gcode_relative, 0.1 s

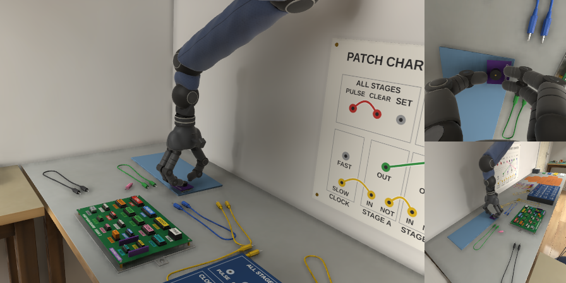R 743 -345 27, 0 0 -100, -77 64 0, 28, tips 0 -26 158, 15 24 160, -15 24 160. Camera -346 -635 507, 94 18 -30, 20 -98 4

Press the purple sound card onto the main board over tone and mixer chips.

G91 G1 X-0.1 Y0.0 Z-1.7
